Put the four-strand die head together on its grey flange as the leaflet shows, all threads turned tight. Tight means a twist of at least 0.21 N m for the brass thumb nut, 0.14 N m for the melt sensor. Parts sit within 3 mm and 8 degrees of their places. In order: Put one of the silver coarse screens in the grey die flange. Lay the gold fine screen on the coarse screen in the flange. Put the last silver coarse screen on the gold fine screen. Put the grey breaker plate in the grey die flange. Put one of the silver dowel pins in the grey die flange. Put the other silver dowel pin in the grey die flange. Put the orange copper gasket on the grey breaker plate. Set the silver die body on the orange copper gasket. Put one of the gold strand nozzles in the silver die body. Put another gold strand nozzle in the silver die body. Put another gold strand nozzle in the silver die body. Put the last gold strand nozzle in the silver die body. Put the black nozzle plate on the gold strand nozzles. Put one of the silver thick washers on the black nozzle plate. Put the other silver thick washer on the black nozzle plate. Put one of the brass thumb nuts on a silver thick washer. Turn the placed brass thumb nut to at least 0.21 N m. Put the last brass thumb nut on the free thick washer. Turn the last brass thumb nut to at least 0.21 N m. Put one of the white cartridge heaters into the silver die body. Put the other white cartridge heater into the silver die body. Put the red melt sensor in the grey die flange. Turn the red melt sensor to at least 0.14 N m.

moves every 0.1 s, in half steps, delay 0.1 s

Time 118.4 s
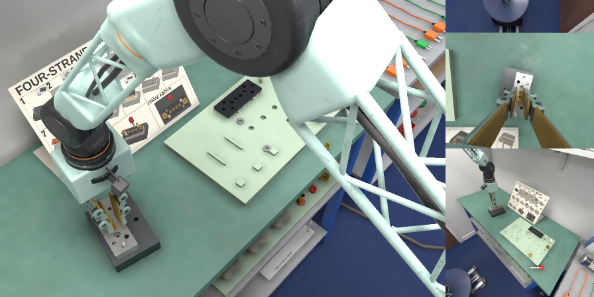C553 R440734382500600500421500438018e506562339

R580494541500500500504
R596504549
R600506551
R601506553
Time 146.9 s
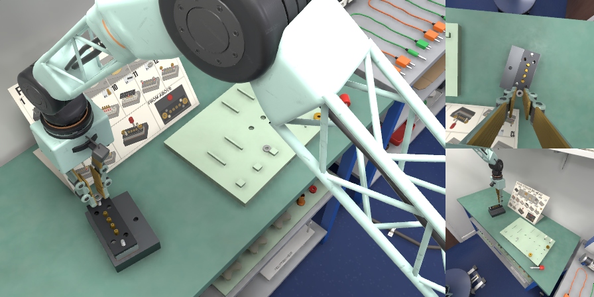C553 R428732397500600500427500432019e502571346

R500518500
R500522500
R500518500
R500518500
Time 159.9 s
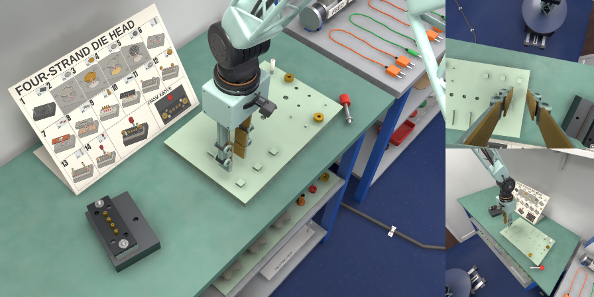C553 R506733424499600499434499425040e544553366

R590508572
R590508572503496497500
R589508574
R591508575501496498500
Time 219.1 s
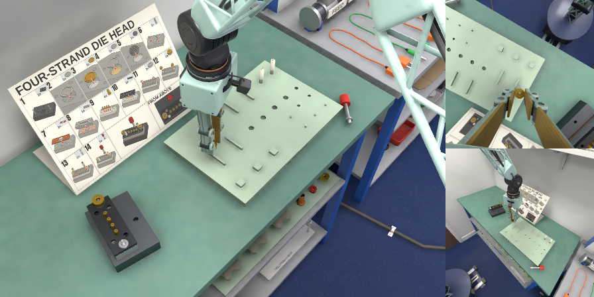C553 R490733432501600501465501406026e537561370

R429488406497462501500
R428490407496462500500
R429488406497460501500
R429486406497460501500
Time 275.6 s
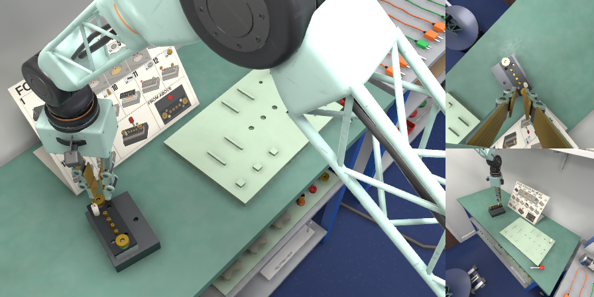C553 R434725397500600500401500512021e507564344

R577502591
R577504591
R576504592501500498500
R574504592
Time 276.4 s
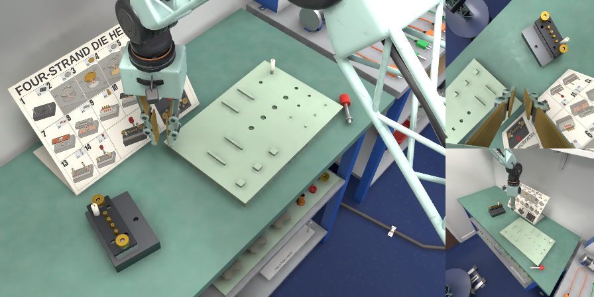C553 R465726435499600499401499512025e525566367

R575504590
R575504590
R574502592
R575504590
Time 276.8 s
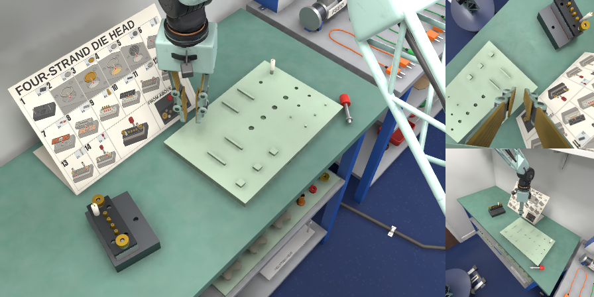C553 R481727453499600499401500512025e535570377

R575504590
R576504592
R574502592
R575506590
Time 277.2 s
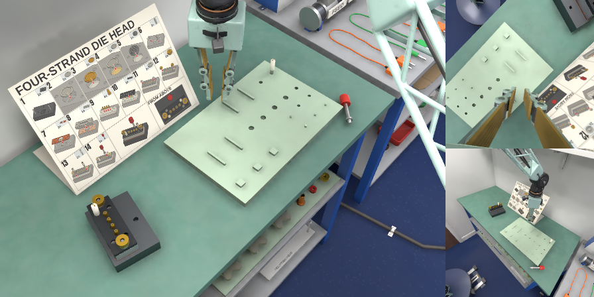C553 R497727472499600499401500512025e544575388

R575506590
R577504591
R576504592
R574504592
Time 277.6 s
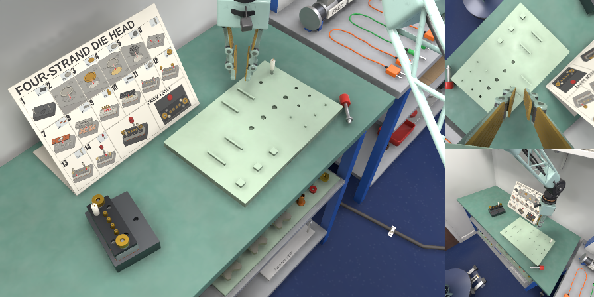C553 R512728491500600499401500511025e553583398

R574504589
R570508583
R561510574
R543516555
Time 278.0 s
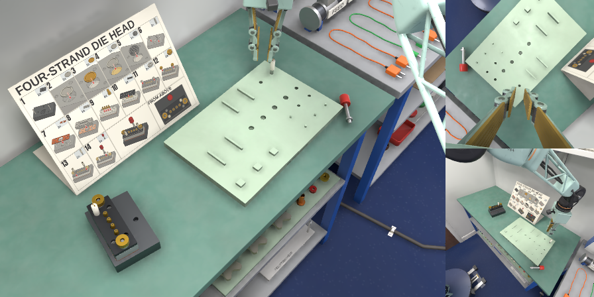C553 R528729509500600499401500512025e562595408

R528518535
R512518517
R504516506
R499510502
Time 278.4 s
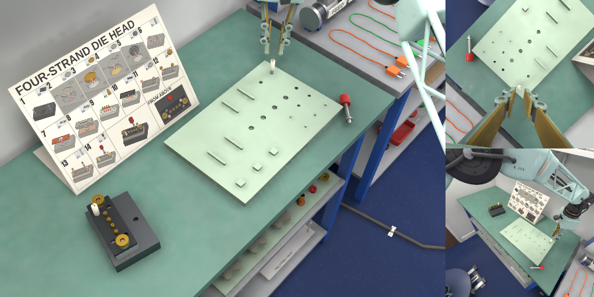C553 R535732517500600499401500512025e566602413

R499506502
R500502500
hold
hold
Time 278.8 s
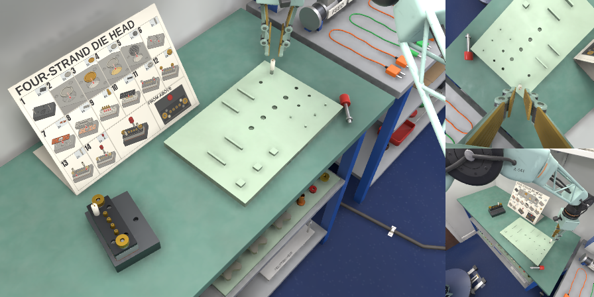C553 R535734518500600500401500512025e566603414

hold
hold
R499516502
R499534502
R499546502
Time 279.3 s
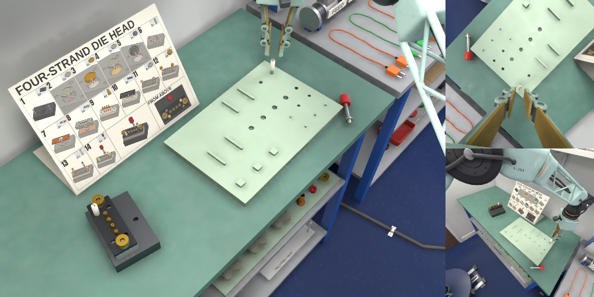C553 R535734518500600500401500512025e566603414

R500538500
R500526500
R500520500
R500512500
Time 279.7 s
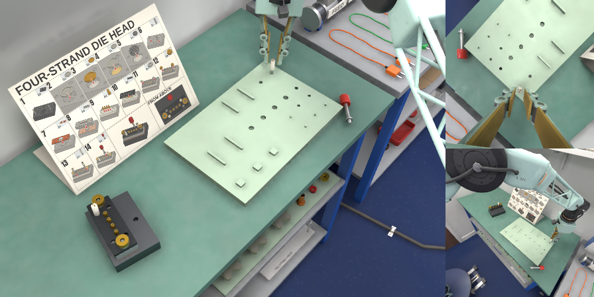C553 R535742518500600500401500512025e565607415

R500506500
R500504500
hold
R500500500500500500475
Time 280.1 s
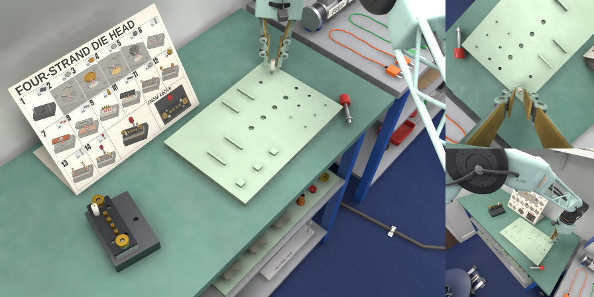C553 R535744518500600500401500512025e565608416

hold
hold
hold
hold
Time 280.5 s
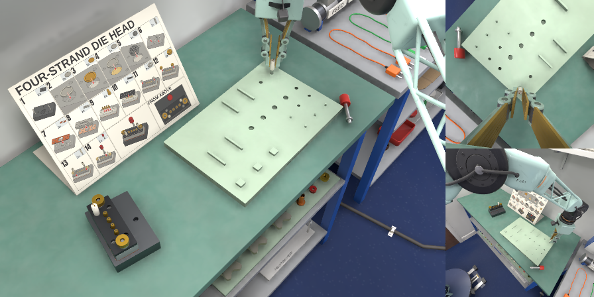C553 R535744518500600500401500512013e565608416

hold
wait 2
R500480500
R499462497
R490452484
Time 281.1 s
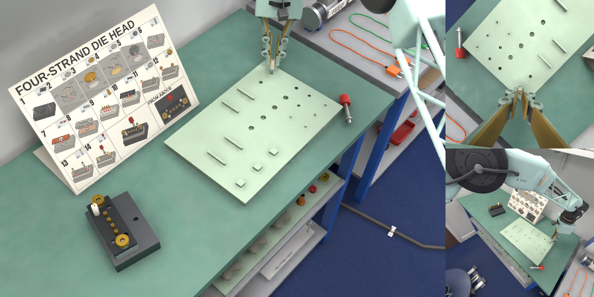C553 R535742518500600500401500512012e565608415

R477464465
R459474437
R446478416
R439484403
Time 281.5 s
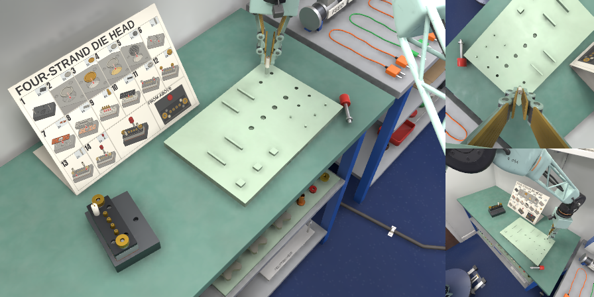C553 R529735509500600501401500512012e563597410

R436484400
R435486402
R437486403
R438488401
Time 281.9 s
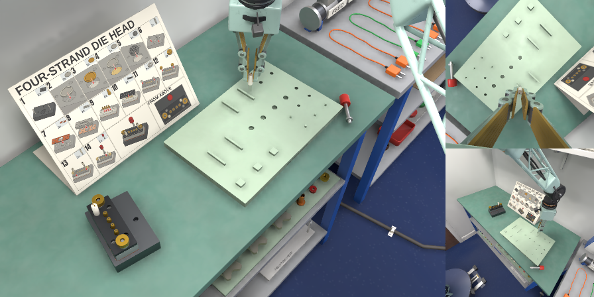C553 R516732488500600502401500512012e555582398

R438486401
R435486402
R435486402
R435486402
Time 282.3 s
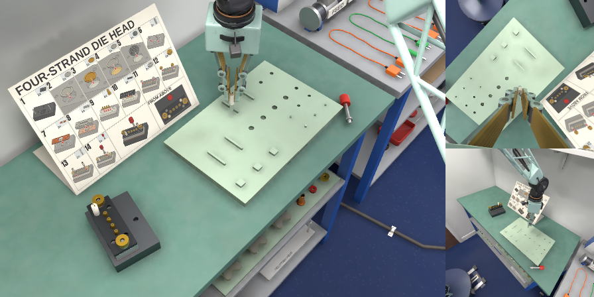C553 R502729468500600502401500512012e547572387

R438486401
R437486403
R435488402
R435486402
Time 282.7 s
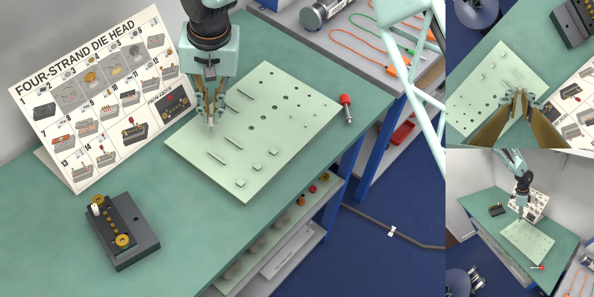C553 R490727448500600502401500512012e540564375

R435486402
R435486402
R435486402
R435488402
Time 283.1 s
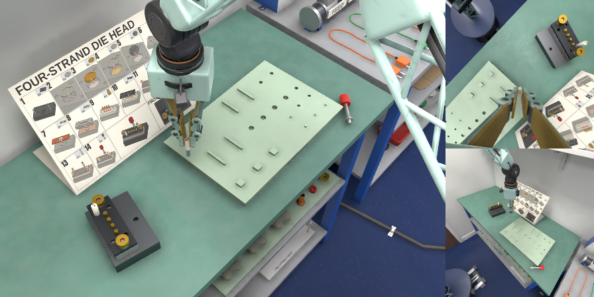C553 R476724427500600502401500512012e532558363

R437486403
R436488400
R435486402
R435486402
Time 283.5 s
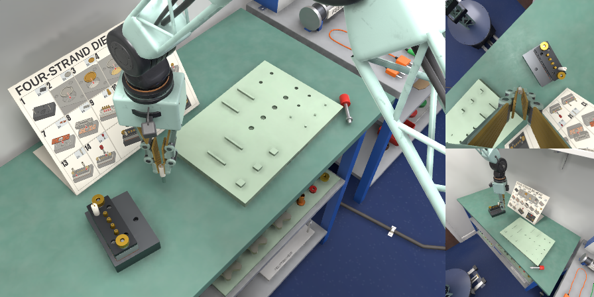C553 R463721407500600502401500512012e525553351

R437488403
R441492409
R446496420
R460504440
